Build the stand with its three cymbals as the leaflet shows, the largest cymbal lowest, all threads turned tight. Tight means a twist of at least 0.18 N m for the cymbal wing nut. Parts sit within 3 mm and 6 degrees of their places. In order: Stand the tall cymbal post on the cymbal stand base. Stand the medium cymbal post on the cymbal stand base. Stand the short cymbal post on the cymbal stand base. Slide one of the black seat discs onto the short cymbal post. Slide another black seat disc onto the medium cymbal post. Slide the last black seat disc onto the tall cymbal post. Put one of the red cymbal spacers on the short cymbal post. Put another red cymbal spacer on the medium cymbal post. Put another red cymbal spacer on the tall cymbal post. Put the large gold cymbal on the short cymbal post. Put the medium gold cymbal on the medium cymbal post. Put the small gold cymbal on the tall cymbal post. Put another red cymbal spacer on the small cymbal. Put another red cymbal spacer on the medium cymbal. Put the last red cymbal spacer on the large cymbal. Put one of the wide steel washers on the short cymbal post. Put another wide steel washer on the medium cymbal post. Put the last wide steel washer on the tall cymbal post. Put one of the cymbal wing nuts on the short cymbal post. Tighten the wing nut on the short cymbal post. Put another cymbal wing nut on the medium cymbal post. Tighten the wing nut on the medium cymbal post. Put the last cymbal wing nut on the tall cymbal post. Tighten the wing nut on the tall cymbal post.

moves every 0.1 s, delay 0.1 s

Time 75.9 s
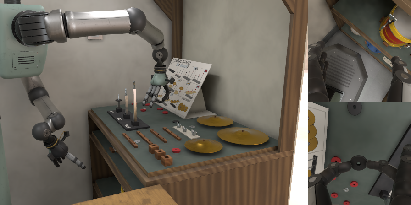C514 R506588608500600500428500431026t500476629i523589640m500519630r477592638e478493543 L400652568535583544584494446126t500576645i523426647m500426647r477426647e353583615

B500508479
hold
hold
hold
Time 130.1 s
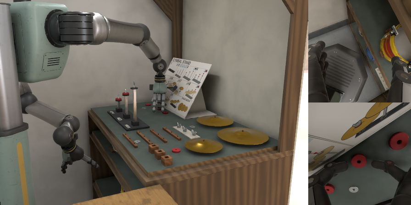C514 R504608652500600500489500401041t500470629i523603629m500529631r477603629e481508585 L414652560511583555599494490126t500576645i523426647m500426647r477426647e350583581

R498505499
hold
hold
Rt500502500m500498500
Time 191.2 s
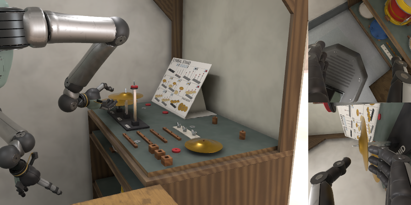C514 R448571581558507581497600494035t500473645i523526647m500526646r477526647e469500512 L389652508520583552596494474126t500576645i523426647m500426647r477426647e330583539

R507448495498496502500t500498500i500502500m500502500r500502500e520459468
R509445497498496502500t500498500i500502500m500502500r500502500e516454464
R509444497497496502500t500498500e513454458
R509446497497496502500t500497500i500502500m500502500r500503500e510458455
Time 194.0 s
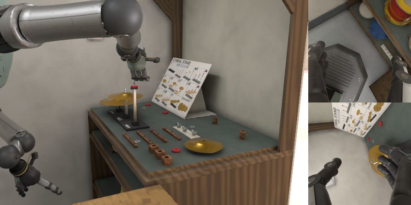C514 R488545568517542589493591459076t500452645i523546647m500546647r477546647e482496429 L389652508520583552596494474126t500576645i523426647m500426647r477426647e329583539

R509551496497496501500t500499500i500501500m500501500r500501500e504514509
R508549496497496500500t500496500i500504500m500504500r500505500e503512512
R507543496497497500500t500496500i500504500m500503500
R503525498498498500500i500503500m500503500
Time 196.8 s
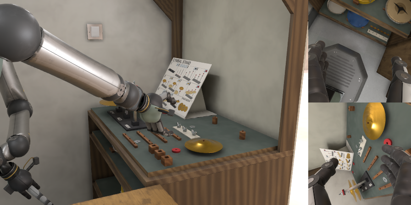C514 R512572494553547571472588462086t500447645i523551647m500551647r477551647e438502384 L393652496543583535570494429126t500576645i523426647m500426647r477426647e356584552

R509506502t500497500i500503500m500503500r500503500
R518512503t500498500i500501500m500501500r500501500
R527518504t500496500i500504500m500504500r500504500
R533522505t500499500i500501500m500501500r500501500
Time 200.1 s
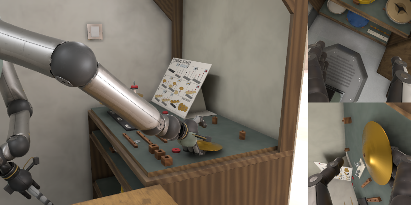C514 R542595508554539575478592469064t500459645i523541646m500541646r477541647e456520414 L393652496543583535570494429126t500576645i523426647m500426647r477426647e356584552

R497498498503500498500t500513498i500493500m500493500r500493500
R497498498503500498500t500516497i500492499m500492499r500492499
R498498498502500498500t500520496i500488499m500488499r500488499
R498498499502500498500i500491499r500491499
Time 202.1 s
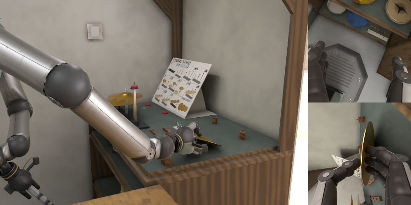C514 R540593505558512580493599490004t500495638i523518644m500517644r477518644e452532414 L393652496543583535570494429126t500576645i523426647m500426647r477426647e356584552

Rt500507498i500492499m500493499r500492499
Rt500508497i500492498m500492498r500492498
Rt500509496i500492498m500492498r500491498
Rt500510496i500492498
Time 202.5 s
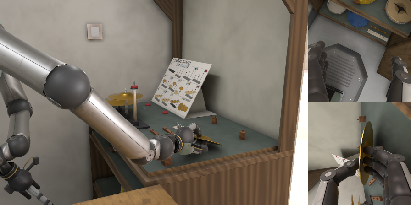C514 R540593505558513580493599490000t500497638i523514645m500513645r477515645e452532414 L393652496543583535570494429126t500576645i523426647m500426647r477426647e356584552

Rm500491497r500491497
Rt500510496i500491497r500491497
Rt500510495i500490497m500490497r500490497
hold
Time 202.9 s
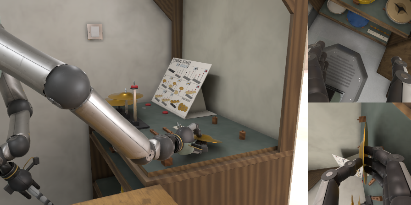C514 R540593505558513580493599490000t500498639i523514645m500513645r477514645e452532414 L393652496543583535570494429126t500576645i523426647m500426647r477426647e356584552

Rt500511494i500489496m500489496r500489496
hold
R499497500
hold
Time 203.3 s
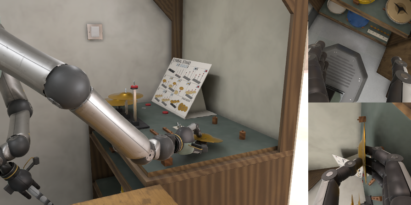C514 R540593505558513580493599490000t500498639i523514646m500512645r477513646e452532414 L393652496543583535570494429126t500576645i523426647m500426647r477426647e356584552

hold
hold
R499489501
R498480502
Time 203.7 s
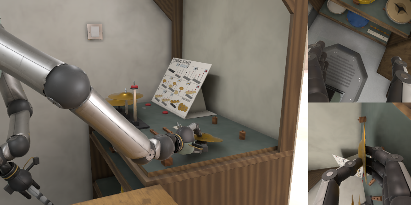C514 R540593505558513580493599490000t500498639i523514646m500512645r477513646e452531413 L393652496543583535570494429126t500576645i523426647m500426647r477426647e356584552

R493472505501499499500
R487469510501497499500
R481464517501495499500e502478490
R475462523502493499500
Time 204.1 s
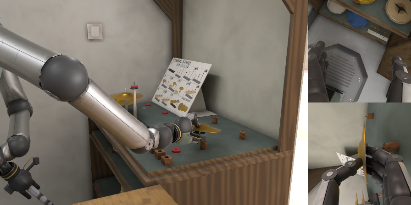C514 R536581508556511582494599491000t500498639i523513646m500512645r477513646e452523408 L393652496543583535570494429126t500576645i523426647m500426647r477426647e356584552

R472461526502492499500
R471462526502492499500
R470462526502492498500
R469463527503492498500
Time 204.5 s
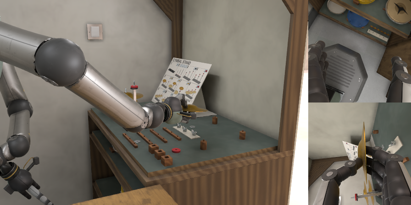C514 R524565518547509588496600492000t500498639i523513646m500512645r477513646e452515404 L393652496543583535570494429126t500576645i523426647m500426647r477426647e356584552

R469464527503492499500
R468466529502491499500e503486501
R467469530502492499500e505487505
R465473532503492499500
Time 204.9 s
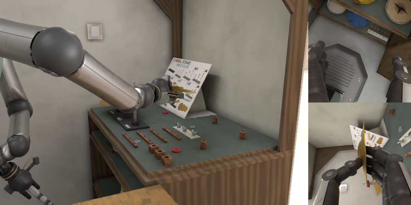C514 R511550530536505593499600495000t500498639i523513646m500512645r477513646e453510404 L393652496543583535570494429126t500576645i523426647m500426647r477426647e356584552

R462478534503492499500
R461485534502492499500
R460490535502492499500
R460494535503492499500e510503521
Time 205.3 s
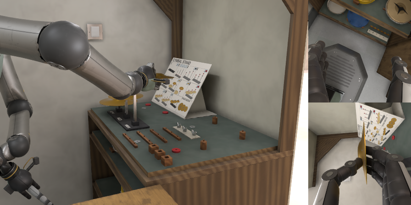C514 R494542544526501597500600498000t500498639i523513646m500512645r477513646e456509409 L393652496543583535570494429126t500576645i523426647m500426647r477426647e356584552

R459497536503492499500
R461500534502492500500
R465501530502493500500
R471501524502495499500
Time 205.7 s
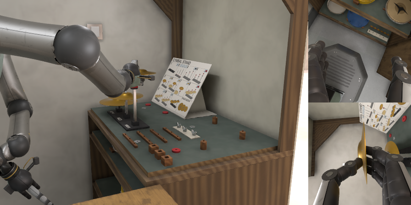C514 R477542559514498599500600502000t500498639i523513646m500512645r477513646e459512419 L393652496543583535570494429126t500576645i523426647m500426647r477426647e356584552

R483501514501497500500
hold
R498499500
hold
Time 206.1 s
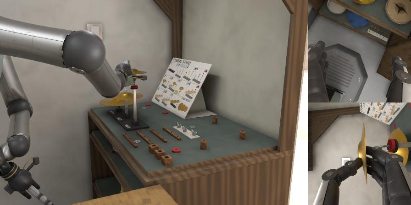C514 R471542563510497599500600503000t500498639i523513646m500512645r477513646e460514422 L393652496543583535570494429126t500576645i523426647m500426647r477426647e356584552

hold
hold
R499500501
hold
hold
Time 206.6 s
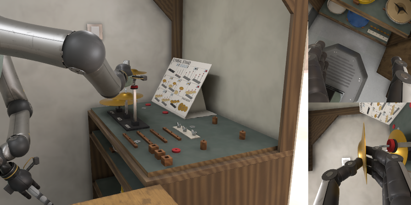C514 R471543563510497599500600503000t500498639i523513646m500512645r477513646e460514422 L393652496543583535570494429126t500576645i523426647m500426647r477426647e356584552

hold
R503507503
R507514506e502507512
R507518506e502508512
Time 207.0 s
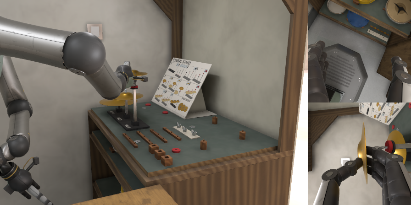C514 R473546564510497599500600503000t500498639i523513646m500512645r477513646e460515424 L393652496543583535570494429126t500576645i523426647m500426647r477426647e356584552

R504516504
R501516501
R498513501
R498508501
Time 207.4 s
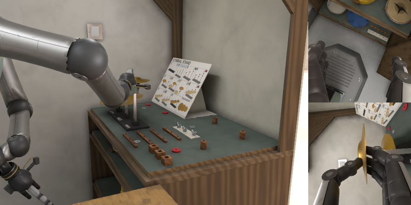C514 R475553565510497599500600503000t500499639i523513646m500512645r477513646e460519427 L393652496543583535570494429126t500576645i523426647m500426647r477426647e356584552

hold
hold
hold
hold
hold
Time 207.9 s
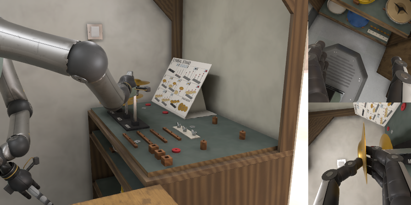C514 R475554566510497599500600503000t500499639i523513646m500512645r477513646e460520427 L393652496543583535570494429126t500576645i523426647m500426647r477426647e356584552

R499498500
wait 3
R498501500
R498504500
R498506500
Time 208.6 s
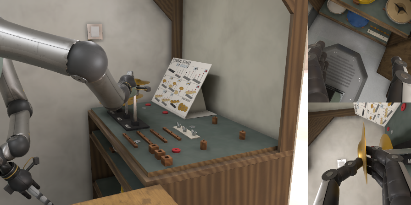C514 R475554565510497599500600503000t500499639i523513646m500512645r477513646e460520427 L393652496543583535570494429126t500576645i523426647m500426647r477426647e356584552

R499505500
R498505500
R498505500
hold
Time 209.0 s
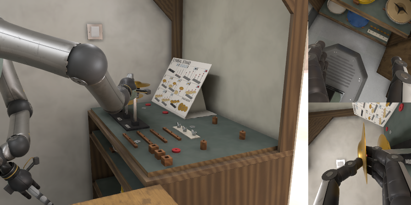C514 R475557565510497599500600503000t500499639i523513646m500512645r477513646e460522428 L393652496543583535570494429126t500576645i523426647m500426647r477426647e356584552

hold
hold
R498502500
R498505500
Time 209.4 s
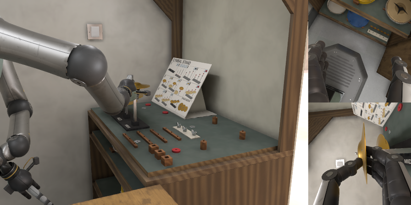C514 R475558565510497599500600503000t500499639i523513646m500512645r477513646e460522428 L393652496543583535570494429126t500576645i523426647m500426647r477426647e356584552

R499507501
R499506501t500509496i500492498m500492498r500492497
Rt500503499i500497499m500497499r500497499
R498500500t500499500i500500499m500500499r500501500
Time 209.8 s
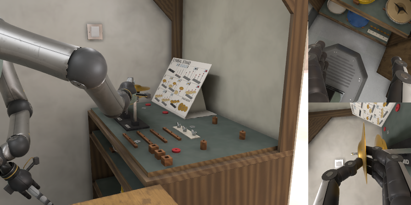C514 R475561565510497599500600503000t500498639i523514646m500513646r477514646e460524429 L393652496543583535570494429126t500576645i523426647m500426647r477426647e356584552

Ri500500499m500500499
Rt500499500i500500499m500501500
Rt500499500i500501500r500500499
Rt500497500i500503500m500503500r500503500
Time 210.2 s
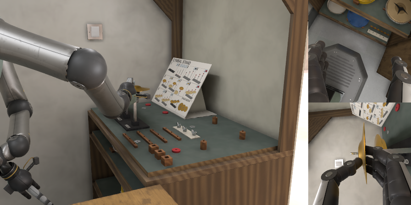C514 R475561565510497599500600503000t500497640i523515646m500514646r477516646e460524429 L393652496543583535570494429126t500576645i523426647m500426647r477426647e356584552

Rt500487502i500508500m500507500r500507500
Rt500481504i500510501m500510501r500511501
Rt500482504i500509501m500509501
Rt500487503r500504500
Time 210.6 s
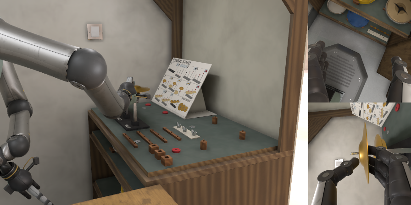C514 R475561565510497599500600503020t500484642i523523646m500522646r477524647e459524429 L393652496543583535570494429126t500576645i523426647m500426647r477426647e356584552

Rt500492502i500501500m500502500
hold
hold
R497499491t500498500
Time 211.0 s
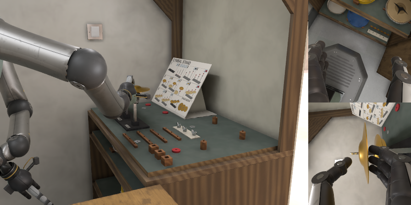C514 R475561565510497599500600503033t500474645i523526646m500525647r477526646e459524429 L393652496543583535570494429126t500576645i523426647m500426647r477426647e356584552

R496499482
R496499476
R496499476e496494482
R496499479
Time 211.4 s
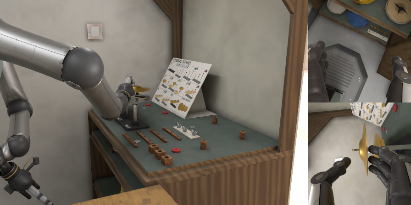C514 R474561557511497599500600503034t500473645i523526646m500525647r477526646e458522421 L393652496543583535570494429126t500576645i523426647m500426647r477426647e356584552

R496499483
R497499490
R498499497
hold
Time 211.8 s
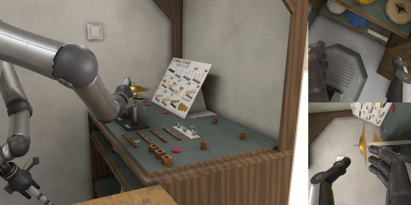C514 R473561551510497599500600503035t500473645i523526646m500525647r477526646e457521416 L393652496543583535570494429126t500576645i523426647m500426647r477426647e356584552

hold
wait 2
Rt500493503i500511503m500507502r500512503
Rt500477505i500535503m500523504r500536503
Rt500462502i500553495m500534502r500554495
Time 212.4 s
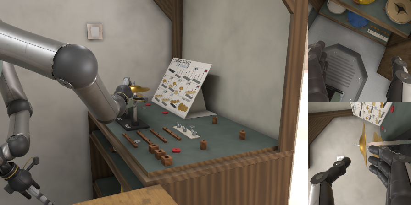C514 R473561551510497599500600503042t500470646i523532649m500529648r477532649e457521416 L393652496543583535570494429126t500576645i523426647m500426647r477426647e356584552

Rt500462499i500556485m500536499r500555485
Rt500469495i500543481m500528496r500542481
Rt500483496r500521488
Rt500491497i500512491r500512491
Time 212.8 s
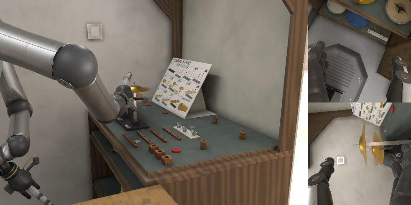C514 R473561551510497599500600503122t500430647i523595635m500570648r477595635e457521416 L393652496543583535570494429126t500576645i523426647m500426647r477426647e356584552

Rr500506495
R500499500499500500500t500500499m500499499
R504500495495499500500t500501500m500497501r500501499
R509501490491498501500t500505502i500498502m500492503r500496503
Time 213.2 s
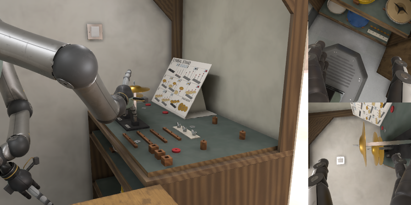C514 R474561550510498599500600502126t500426645i523602629m500572647r477602629e457520415 L393652496543583535570494429126t500576645i523426647m500426647r477426647e356584552

R511501487489497501500t500502500i500500499m500498500r500501500
R511502487489496501500t500501500m500499500
R511502489489496501500t500503501i500499501m500496501r500498502
R512502489489497501500t500500499i500503497m500501499r500501500
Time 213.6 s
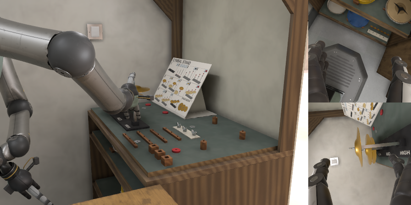C514 R479563545506513599499599487122t500428646i523599632m500568648r477602629e456511411 L393652496543583535570494429126t500576645i523426647m500426647r477426647e356584552

R511502489489497500500t500503499m500499499
R510503489489497500500t500504499m500498498
R510503489489497500500i500503497m500498499e502480501
R510503489489497500500t500505499m500496499
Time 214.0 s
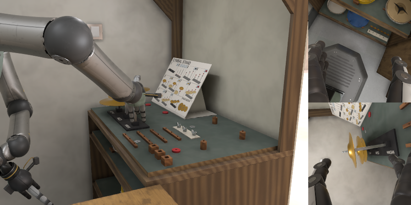C514 R484564540502529596499596471115t500432645i523599632m500565647r477601630e456503410 L393652496543583535570494429126t500576645i523426647m500426647r477426647e356584552

R510503490489497500500t500507500m500496500
R510503490489497500500t500504500m500495500
R509503491490497500500t500505500m500495500e502491505
R509503491490497500500t500507500m500495500e502492505
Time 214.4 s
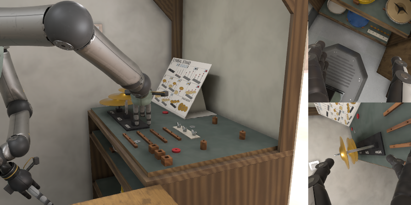C514 R489566535498544590501590456104t500438645i523599632m500560647r477601631e457497411 L393652496543583535570494429126t500576645i523426647m500426647r477426647e356584552

R508504491490497500500t500508500m500495500
R509503492490497499500t500508500m500495500
R508505491490497499500t500506500m500495500
R509504492490498499500t500506500m500495500e503494508
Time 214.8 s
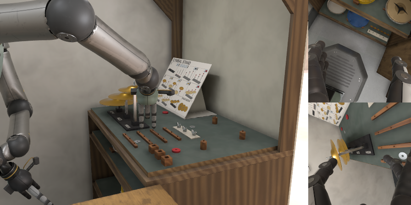C514 R493569531494556583504583444090t500446645i523599632m500554647r477601631e458493414 L393652496543583535570494429126t500576645i523426647m500426647r477426647e356584552

R508506492490498499500t500505500m500495500e503496508
R507506492491497499500t500501500m500495500e504498511
R508506491490497499500t500503500m500495500e504496511
R509507491489497499500m500495500e505492516
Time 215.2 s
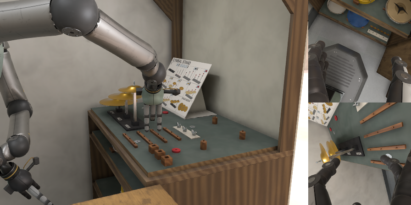C514 R497572527492567574507574433081t500450645i523599632m500548647r477601631e459491417 L393652496543583535570494429126t500576645i523426647m500426647r477426647e356584552

R510508491488497499500t500506498m500495498
R510510490487496499500t500504499m500495496
R512512489486496498500t500506495m500494493e506495524
R512513487484496497500t500507491m500495493e506499526
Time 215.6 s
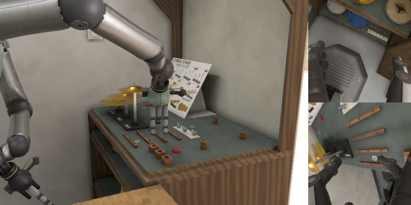C514 R502577522490579560512561422069t500455644i523599632m500541644r477601631e461488426 L393652496543583535570494429126t500576645i523426647m500426647r477426647e356584552

R513515487483495497500t500504493m500496493e507500533
R514516486482495497500t500504493m500496493e506499536
R514517486481495496500m500496494e505501540
R514517486481495495500t500502496m500495495e504506541
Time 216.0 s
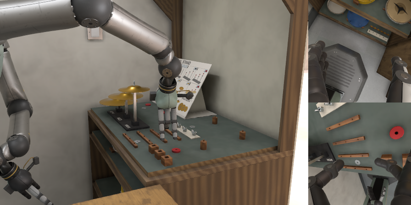C514 R509584516491592538520539410055t500462636i523599632m500535634r477601631e463488441 L393653496543583535570494429126t500576645i523426647m500426647r477426647e356584552

R514517487482495495500t500502497e503512541
R514519486481495495500t500502497m500497499e501516544
R513518487482495495500t500503497e498518545
R511515489484495495500t500503498e497517540
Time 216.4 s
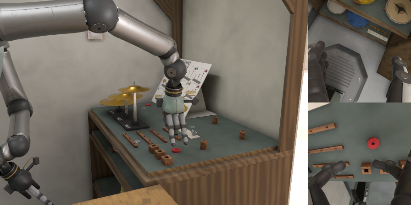C514 R516593509496599512529512405047t500465630i523599632m500530631r477601631e464493458 L393652496543583535570494429126t500576645i523426647m500426647r477426647e356584552

R506509493490497496500e498512524
Rt500501502i500503498m500496499r500501499
Rt500499500i500504497m500499500r500502498
Rt500498501
